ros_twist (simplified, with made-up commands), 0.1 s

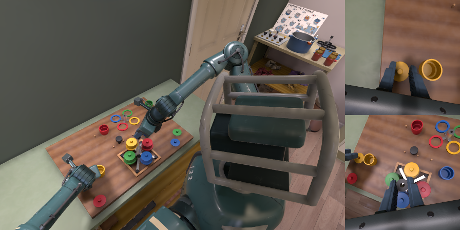R 432 -7 199, 43 26 -86, 51 -86 -1, 20. L 474 239 77, 50 -9 -86, -18 -98 -1, 27. Base. Camera 5 315 849, 44 -55 -71, -71 -70 9

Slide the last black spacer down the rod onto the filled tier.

right_twist: {linear: {x: 0.002, y: 0.006, z: -0.049}, angular: {x: 0.00, y: 0.00, z: 0.00}}
right_gripper: {position: 0.015}
left_twist: {linear: {x: 0.000, y: 0.000, z: 0.000}, angular: {x: 0.00, y: 0.00, z: 0.00}}
left_gripper: {position: 0.027}
cmd_vel: {linear: {x: 0.000, y: 0.000}, angular: {z: 0.00}}
